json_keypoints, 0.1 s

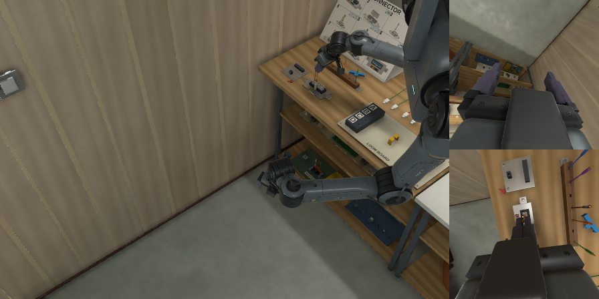R 291 -569 117, 28 -31 -91, -74 -67 0, 5. L 446 103 136, 10 -28 -95, 90 -39 21, 94. Base. Camera 424 1053 1496, 12 -63 -76, -99 -12 -6
{"right": {"points": [257.0, -531.3, 225.7, 300.3, -560.5, 117.0, 281.8, -577.2, 117.0]}, "left": {"points": [434.3, 136.5, 250.2, 497.2, 80.1, 147.7, 395.2, 124.9, 123.8]}, "base": [0.0, 0.0, 0.000]}

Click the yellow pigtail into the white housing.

{"right": {"points": [257.1, -531.3, 219.8, 298.5, -562.2, 111.0, 283.7, -575.6, 111.0]}, "left": {"points": [434.1, 136.5, 250.2, 497.1, 80.2, 147.6, 395.0, 125.0, 123.7]}, "base": [-0.1, 0.0, 0.000]}
